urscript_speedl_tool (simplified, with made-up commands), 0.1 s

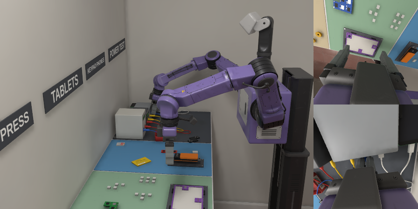R -31 760 2118, -23 97 4, 14 -1 99, 10. L 39 615 1236, 0 100 0, 4 0 100, 94. Base. Camera 814, -1 32 95, 100 2 0

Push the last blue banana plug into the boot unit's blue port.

right: speedl(in_tool([0.000, 0.000, 0.000, 0.00, 0.00, 0.00]), a=5)
right: rq_move(183)
left: speedl(in_tool([0.000, 0.000, 0.000, 0.00, 0.00, 0.00]), a=5)
left: rq_move(0)
set_base([0.000, 0.000, 0.00])
